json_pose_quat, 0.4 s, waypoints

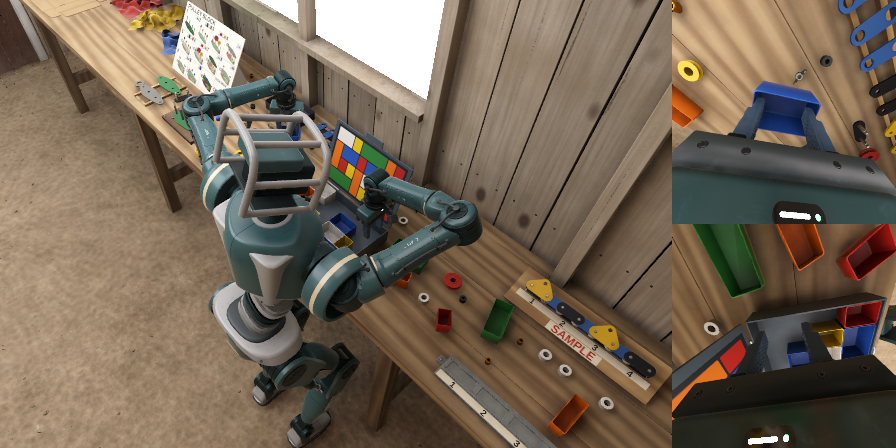R 354 -43 106, 1 0 -100, -100 -4 -1, 48. L 440 469 129, 1 1 -100, 65 -76 0, 53. Base. Camera -382 -656 1274, 44 46 -77, 73 -68 1
{"right": {"position": [0.354, -0.043, 0.106], "rotation": [0.004, -0.722, 0.692, -0.004], "gripper": 0.048}, "left": {"position": [0.440, 0.469, 0.129], "rotation": [0.001, -0.939, -0.345, -0.004], "gripper": 0.053}, "base": [0.000, 0.000, 0.000]}

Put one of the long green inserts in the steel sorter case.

{"right": {"position": [0.371, -0.161, 0.106], "rotation": [0.003, -0.745, 0.667, -0.002], "gripper": 0.082}, "left": {"position": [0.408, 0.381, 0.132], "rotation": [0.001, -0.997, -0.080, -0.003], "gripper": 0.057}}
